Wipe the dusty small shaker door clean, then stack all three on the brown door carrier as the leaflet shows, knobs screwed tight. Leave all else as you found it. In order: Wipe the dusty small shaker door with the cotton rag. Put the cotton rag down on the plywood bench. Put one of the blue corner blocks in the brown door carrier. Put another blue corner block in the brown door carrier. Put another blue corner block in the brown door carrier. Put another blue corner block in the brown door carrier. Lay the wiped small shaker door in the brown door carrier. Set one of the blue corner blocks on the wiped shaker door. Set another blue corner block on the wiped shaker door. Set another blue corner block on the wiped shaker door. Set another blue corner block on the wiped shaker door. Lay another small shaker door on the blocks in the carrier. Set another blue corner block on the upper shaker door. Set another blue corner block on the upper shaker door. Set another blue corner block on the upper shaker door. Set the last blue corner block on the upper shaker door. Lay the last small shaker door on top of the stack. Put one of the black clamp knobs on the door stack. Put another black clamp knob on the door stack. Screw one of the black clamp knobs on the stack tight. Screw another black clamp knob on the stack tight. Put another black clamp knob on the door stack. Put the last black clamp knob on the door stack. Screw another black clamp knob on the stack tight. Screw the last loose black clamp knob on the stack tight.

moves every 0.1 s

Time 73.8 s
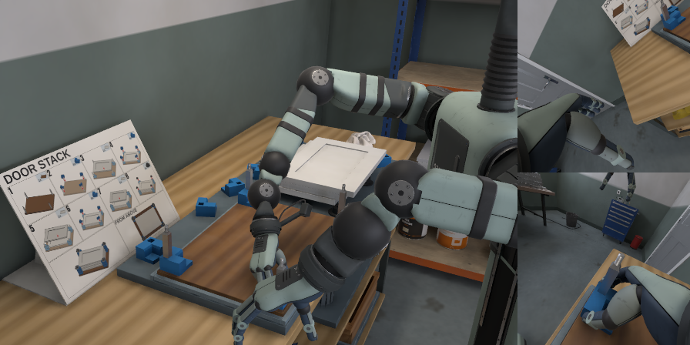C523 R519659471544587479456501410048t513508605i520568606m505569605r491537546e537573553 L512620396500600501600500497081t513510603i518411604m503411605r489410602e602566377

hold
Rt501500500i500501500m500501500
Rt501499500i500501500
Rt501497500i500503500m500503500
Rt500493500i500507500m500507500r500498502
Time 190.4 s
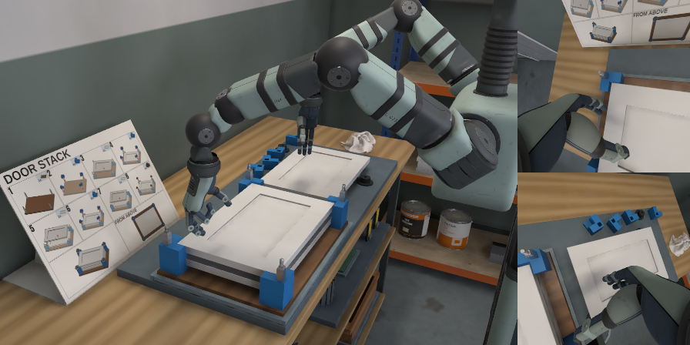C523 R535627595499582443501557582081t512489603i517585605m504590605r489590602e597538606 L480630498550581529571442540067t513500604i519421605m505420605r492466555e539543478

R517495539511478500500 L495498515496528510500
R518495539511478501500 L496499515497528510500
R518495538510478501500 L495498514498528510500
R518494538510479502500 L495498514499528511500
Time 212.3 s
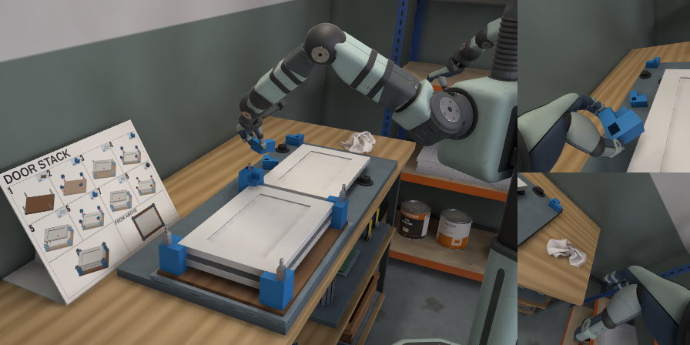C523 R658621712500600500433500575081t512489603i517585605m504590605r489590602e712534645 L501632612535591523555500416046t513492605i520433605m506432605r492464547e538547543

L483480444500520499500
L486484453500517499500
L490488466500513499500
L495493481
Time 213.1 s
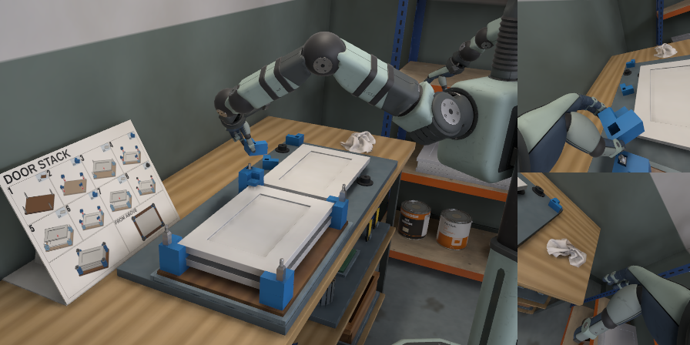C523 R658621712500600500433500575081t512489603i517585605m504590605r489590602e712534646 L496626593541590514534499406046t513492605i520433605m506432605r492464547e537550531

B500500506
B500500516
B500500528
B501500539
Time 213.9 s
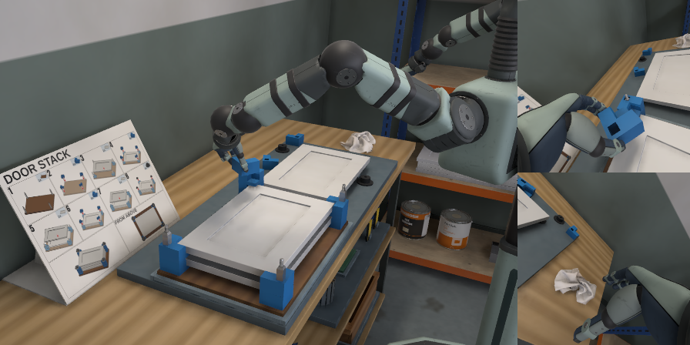C523 R620621708500600500418500557081t512489603i517585605m504590605r489590602e690534656 L490626555536590523555499417046t513492605i520433605m506432605r492464547e544550506

B501500576
B501500578
B501501578
B501501578
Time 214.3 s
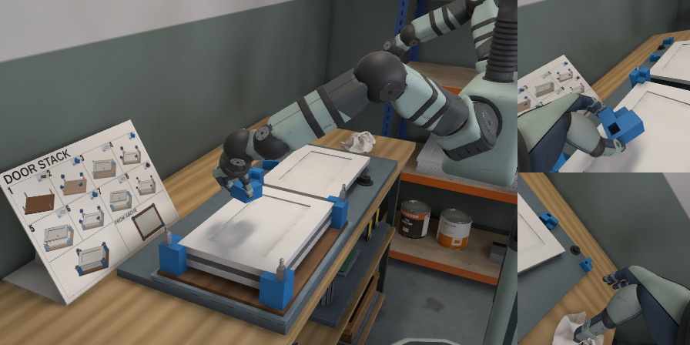C523 R588621698500600500408500539081t512489603i517585605m504590605r489590602e665534661 L493626521531590530571499430046t513492605i520433605m506432605r492464547e557550482

B501500576
B501500571
B501500564
B501500557
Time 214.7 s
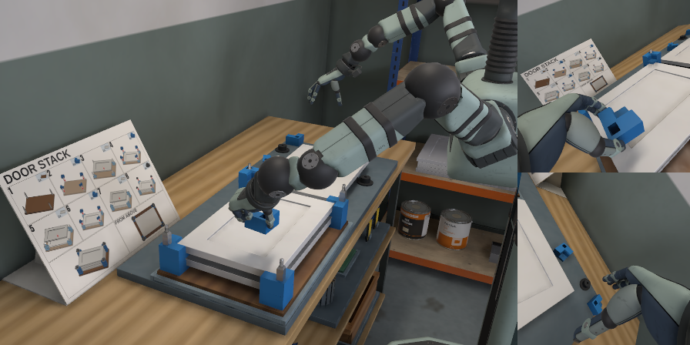C523 R556621678501600500401500516081t512489603i517585605m504590605r489590602e641534661 L505626484523590537586499449046t513492605i520433605m506432605r492464547e574550463

B500500548
B500501539
B500500527
B501500515
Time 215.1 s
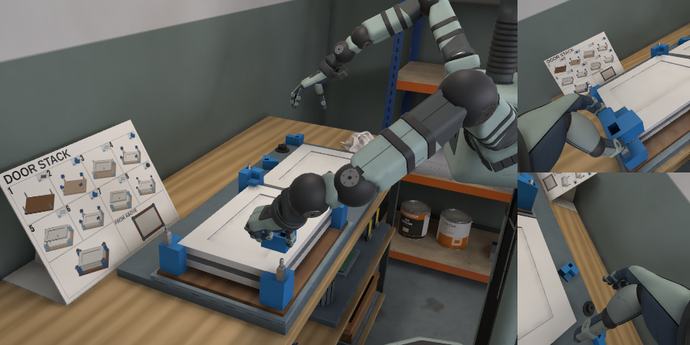C523 R543620667500600500400500506081t512489603i517585605m504590605r489590602e628534659 L513626469519590539591500458046t513492605i520433605m506432605r492464547e585550454

hold
hold
hold
hold
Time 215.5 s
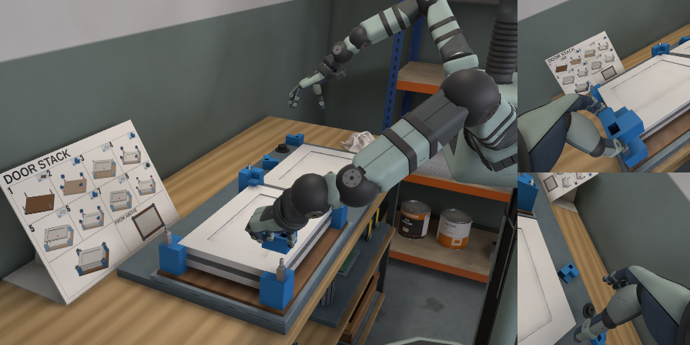C523 R542621667500600500400500505081t512489603i517585605m504590605r489590602e627534658 L512626469519590539591499458046t513492605i520433605m506432605r492464547e586550453

hold
hold
hold
L500502499
L500505498
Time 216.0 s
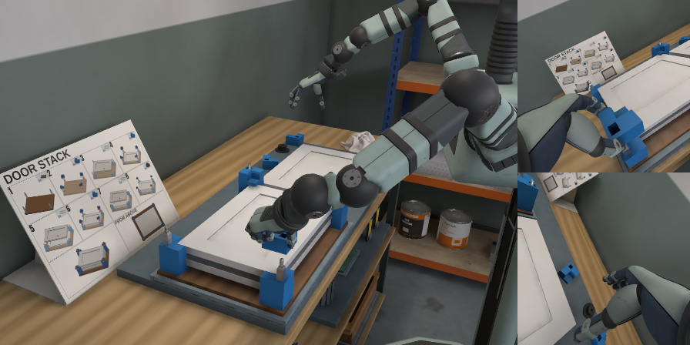C523 R542621667500600500400500505081t512489603i517585605m504590605r489590602e627534658 L512626468519590539591499458046t513492605i520433605m506432605r492464547e586550453

L500504499
L501501500
hold
hold
hold
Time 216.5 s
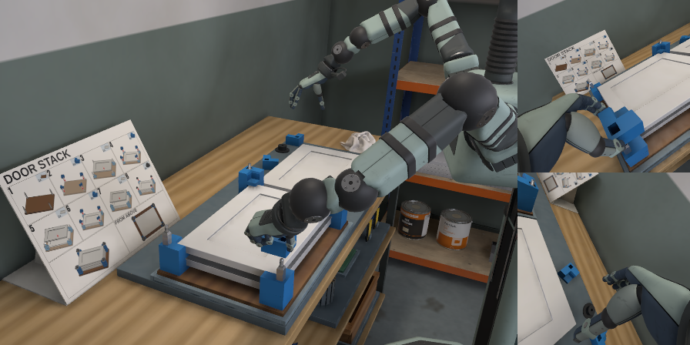C523 R542621667500600500400500505081t512489603i517585605m504590605r489590602e627534658 L512628468519590539591499458046t513492605i520433605m506432605r492464547e585551453

hold
Lt503476496m499511498r500499500
L501499501
hold
L502499501
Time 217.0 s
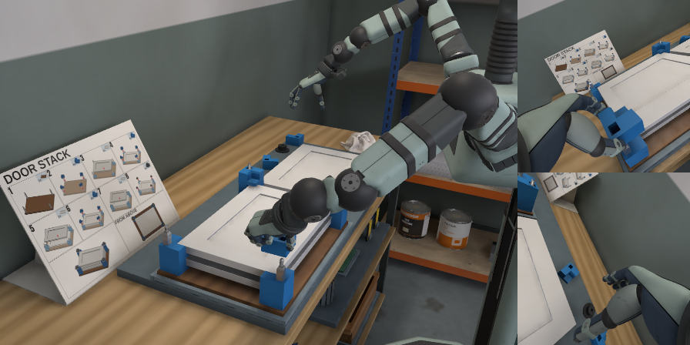C523 R542621667500600500400500505081t512489603i517585605m504590605r489590602e627534658 L512628468519590539591499458046t514492605i520433605m505433605r492464547e585551453

hold
hold
L501507501500501501500
L501514501499502502500
L501517500
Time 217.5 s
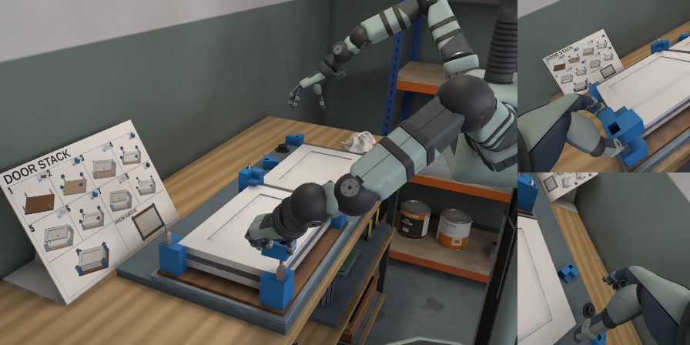C523 R542621667500600500400500505081t512489603i517585605m504590605r489590602e627534658 L512631468518591538590500457046t514492605i520433605m505433605r492464547e584553453

L501516500
L501515501t500476496
L502513501
L502508500
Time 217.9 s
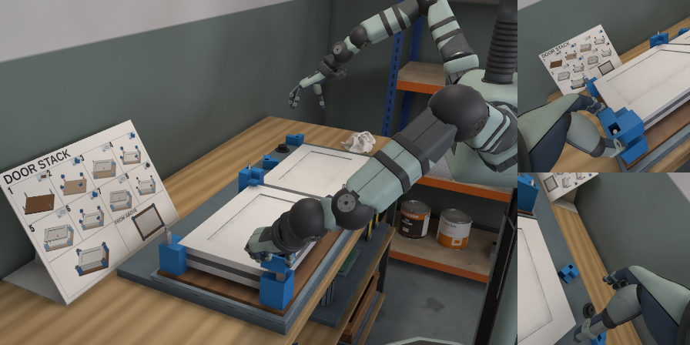C523 R542621667500600500400500505081t512489603i517585605m504590605r489590602e627534658 L512637468518591538590500456046t513492605i520433605m505433605r492464547e582556453

hold
hold
hold
hold
hold
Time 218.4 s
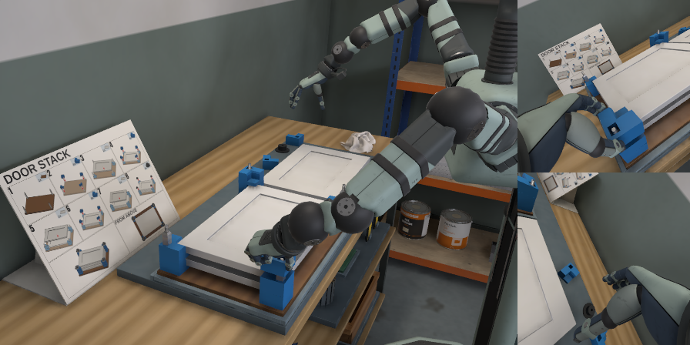C523 R542621667500600500400500505081t512489603i517585605m504590605r489590602e627534658 L512638468518591538590500457046t512492605i520433605m505433606r492464547e582557452

L501507501
L501514501t502481498i499510499m500508499
L501511500t501494500i500503500m500503500
Lt500501500i500499500m500499500
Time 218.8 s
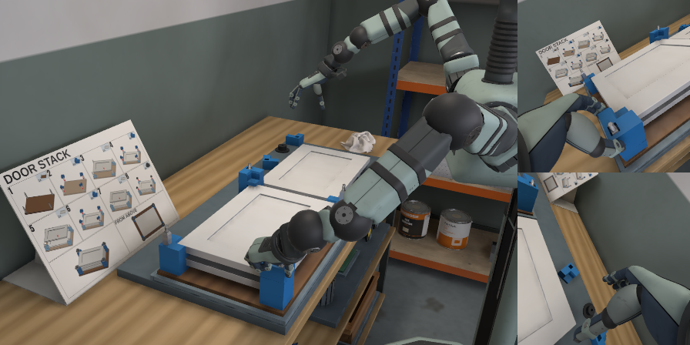C523 R542621667500600500400500505081t512489603i517585605m504590605r489590602e627534658 L512642468518591538590500456047t513493605i520433605m505432606r492464547e580560452

hold
Lt499500500i500499500m500499500
Lt499500500i500499500m500499500
Lt500502500i500497500m500497500
Lt500506500i500493500m500493500r500501502
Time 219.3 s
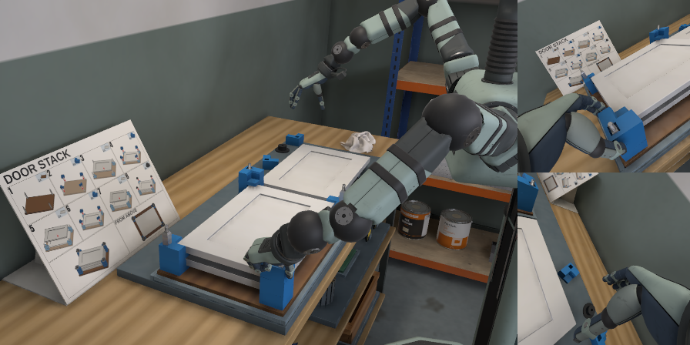C523 R542621667500600500400500505081t512489603i517585605m504590605r489590602e627534658 L512643468518591538590500457053t512495605i520430605m505429606r492464547e580560452

Li500493500m500493500r500502505
Lt500502500r500502505
Lr500502505
Lr500501504
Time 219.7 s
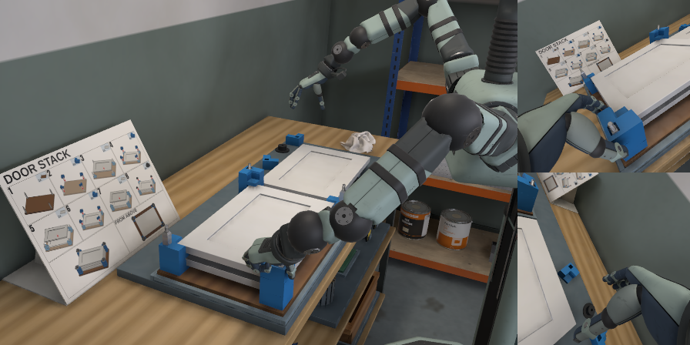C523 R542621667500600500400500505081t512489603i517585605m504590605r489590602e627534658 L512643468518591538590500457063t512499605i520424605m505423606r492466553e580560452

hold
hold
Ri501504499 Lr500500501
Rr500493501
Ri502503499m501500500r500469497
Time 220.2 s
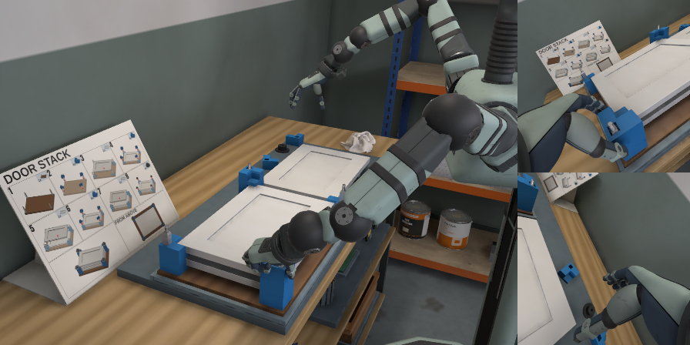C523 R542621667500600500400500505081t512489603i518588605m504590605r489588602e627534658 L512643468518591538590500457062t512499605i520424605m505423606r492467555e580560452

Rr502447476
Ri502501500m501500500r502454460
Rm501500500r503477459
hold
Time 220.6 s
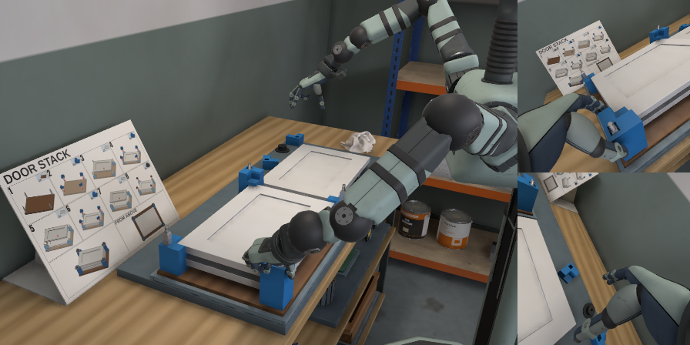C523 R542621667500600500400500505081t512489603i520589604m505590605r492533566e627534658 L512643468518591538590500457062t512499605i520424605m505423606r492467555e580560452

hold
Rr500500497
Rr500500498
hold
Rt500505501i500497501m500499500
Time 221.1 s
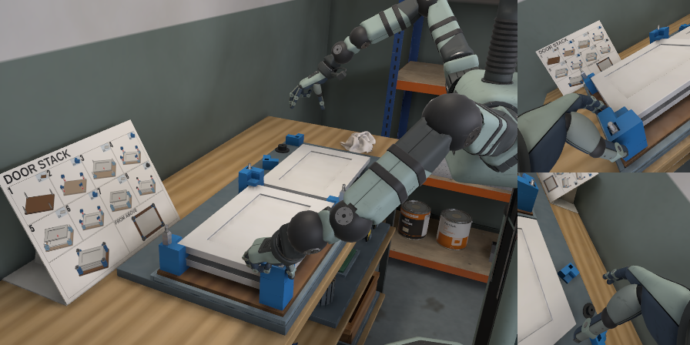C523 R542621667500600500400500505081t512490603i520589604m505590605r492534556e627534658 L512643468518591538590500457062t512499605i520424605m505423606r492467555e580560452

R500506510500502500500t500508501i500494501m500496500 L501493501
R498514524500506500500t500508501i500493501m500492500 L501484503499499501500
R496523538500509500500t500506500i500495500m500495500 L501475509495498503500
R495529547500511501500i500496500m500495500 L502469516489496505500
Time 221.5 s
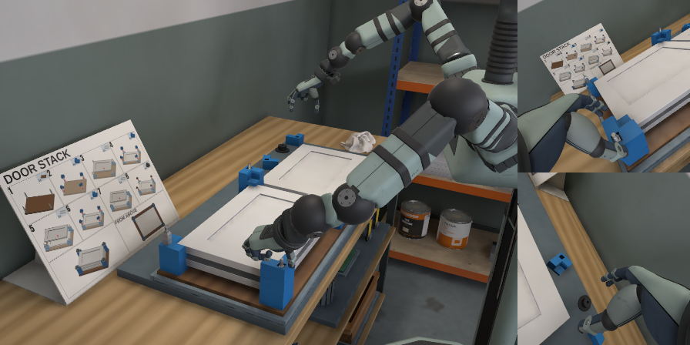C523 R540628678501600500401501515071t512499604i520581605m505583605r492534555e624538661 L512635470514593534591501459062t512499605i520424605m505423606r492467555e582553454

R495532551500512501500t500502500i500499500m500499500 L503468521485494506500
R495533552500513501500t500508501i500496501m500495501r500500499 L503470523484493507500
R494532550500513501500t500500501i500499500m500497500r499500500 L502475521484494506500
R494532548500512500500t500499500 L502479518485495506500
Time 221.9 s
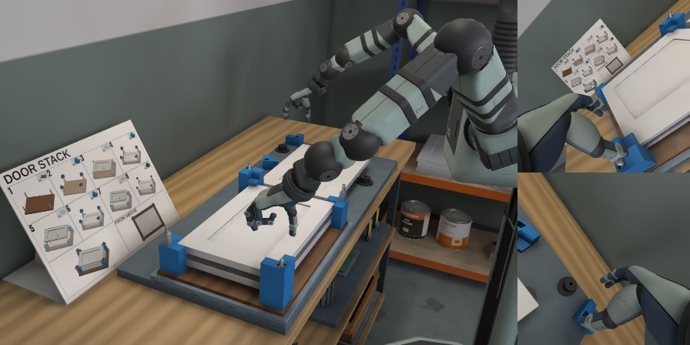C523 R537642700500600500406500533064t512502605i520578606m505579605r491534555e615552667 L512624479504599511595500467062t512499605i520424605m505423606r492467555e586534470

R495528538500510500500r500500501 L502484515488496504500
R497523524500507501500 L501489511491497503500
R499514512 L501494505495498502500
R500505504 L502497501
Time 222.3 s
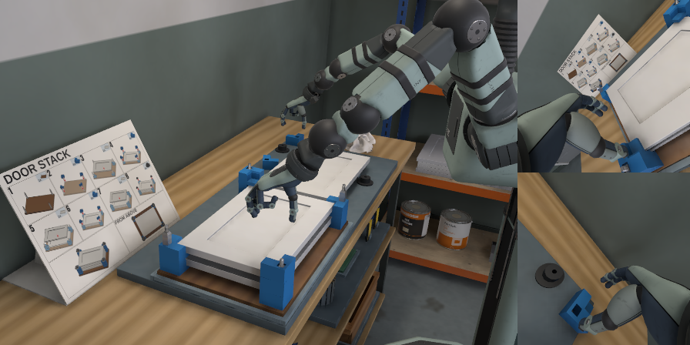C523 R535651710500600499409501541066t512500605i520579605m505579605r492534556e609563669 L512620483500600500596500471062t512499605i520424605m505423606r492467555e588526481

R500499499
R500498498501500500500 L501500498500500500500
L500500499
hold
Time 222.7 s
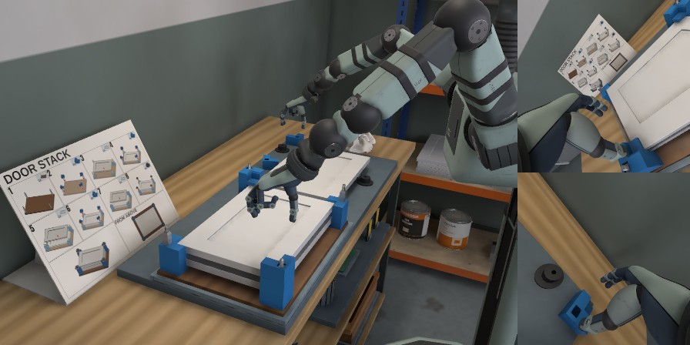C523 R535651710500600500409500541066t512500605i520579605m505579605r492534556e608564669 L512620483500600500596500472062t512499605i520424605m505423606r492467555e588526482

hold
hold
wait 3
L501500498
hold
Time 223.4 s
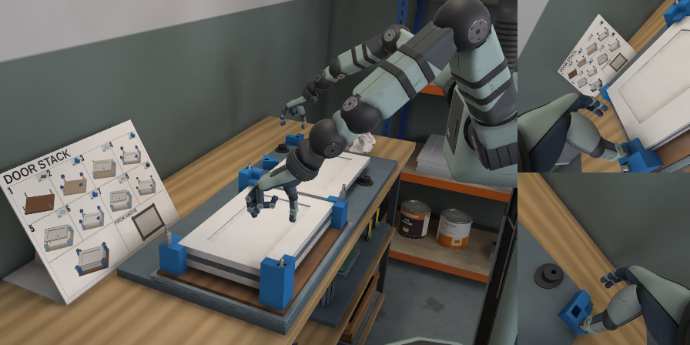C523 R535651710500600500409500541066t512500605i520579605m505579605r492534556e609564669 L512620483500600500596500472062t512499605i520424605m505423606r492467555e588526482

hold
R503508496
R504518495500501500500
R503522496
